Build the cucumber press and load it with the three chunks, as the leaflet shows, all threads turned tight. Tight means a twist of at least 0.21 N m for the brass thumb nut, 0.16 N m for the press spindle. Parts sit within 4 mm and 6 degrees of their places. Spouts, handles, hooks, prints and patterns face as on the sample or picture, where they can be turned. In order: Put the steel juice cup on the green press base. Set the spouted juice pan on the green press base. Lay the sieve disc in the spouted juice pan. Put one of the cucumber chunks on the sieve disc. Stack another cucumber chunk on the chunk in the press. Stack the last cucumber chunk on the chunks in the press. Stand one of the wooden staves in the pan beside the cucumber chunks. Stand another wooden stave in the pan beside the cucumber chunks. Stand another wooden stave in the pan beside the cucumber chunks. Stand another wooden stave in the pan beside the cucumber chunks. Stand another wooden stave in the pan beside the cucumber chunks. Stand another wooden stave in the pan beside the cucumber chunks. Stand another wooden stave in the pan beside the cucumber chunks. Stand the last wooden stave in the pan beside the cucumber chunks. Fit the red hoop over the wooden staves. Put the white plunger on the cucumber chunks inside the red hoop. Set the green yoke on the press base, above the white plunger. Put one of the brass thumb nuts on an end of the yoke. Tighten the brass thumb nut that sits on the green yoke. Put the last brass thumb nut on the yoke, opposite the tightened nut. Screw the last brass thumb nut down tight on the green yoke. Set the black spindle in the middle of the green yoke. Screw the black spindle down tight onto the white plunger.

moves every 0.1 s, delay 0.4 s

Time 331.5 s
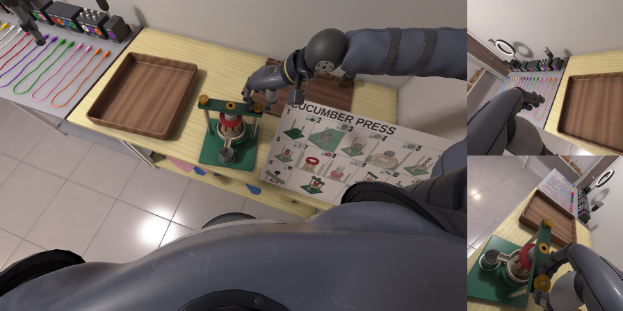C566 R518610334501600500412500548021t515529624i523564625m507565624r490543556l478542551e616547304 L409555341500600500545500411096t515512623i521394624m504394625r487393622l472396602e371538263 E488566

R500500502500556500500e455512535
R501500502500558500500
R501500501500549499500t503519494m499491497e451506528
R501499501500527498500
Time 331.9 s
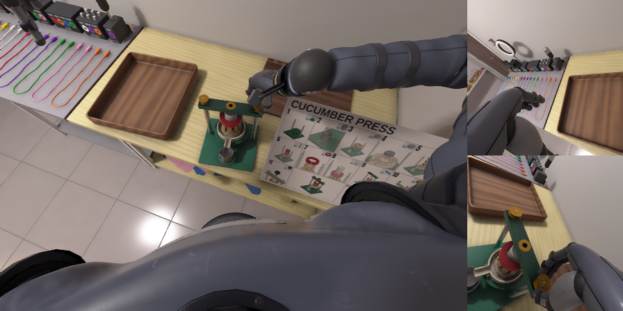C566 R518610335500600500458500591021t516529624i523564625m507565624r490543556l478542551e611551309 L409555341500600500545500411096t515512623i521394624m504394625r487393622l472396602e371538263 E488566

R501499501500509499500
hold
hold
R501500501500499499500t502512497i500495499m500495499
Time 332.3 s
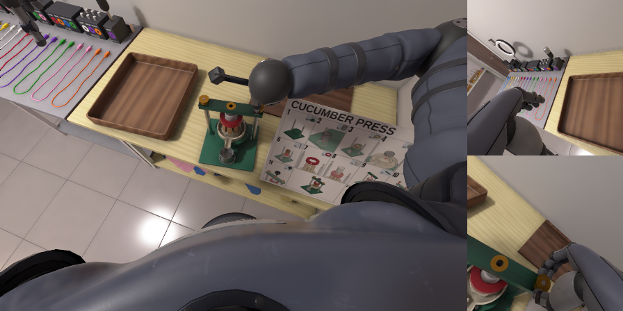C566 R518610335500600500531500595021t516529624i523564625m506565624r490543556l478542551e591556322 L409555341500600500545500411096t515512623i521394624m504394625r487393622l472396602e371538262 E488566

R501500501500498499500t500502500i500499500m500499500
R501500501499497500500t499499500i500501500m500501500
R501500501499494500500t500498500i499503500m500503500
R501500500500479500500t500498500i500504500m500504500
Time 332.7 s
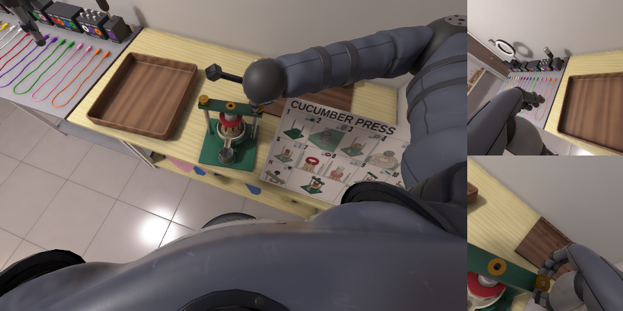C566 R518610335500600501532499595021t516528624i523564625m506565625r490543556l478542551e589556323 L409555341500600500545500411096t515512623i521394624m504394625r487393622l472396602e371538263 E488566

R500500499500462500500t500498499i500504500e538489480
R500500499500452500500t499498499
R500500499500450500500
R500500498499450501500t499499500i500501500m500501500r500499502l500499501e538489469
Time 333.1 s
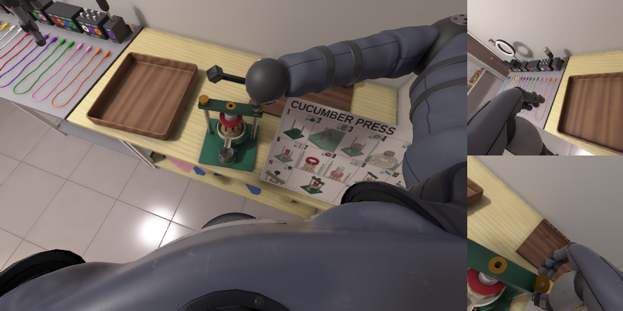C566 R518610335500600500524500597026t517525625i523566625m506567625r490543556l478542551e591556322 L409555341500600500545500411096t515512623i521394624m504394625r487393622l472396602e371538263 E488566

R499500499500453501500i500502500r500498504l500498504
R499499500501470501500m500502500r500497505l501498506
R499499501500488501500r500499506l500500504
Rl500500502
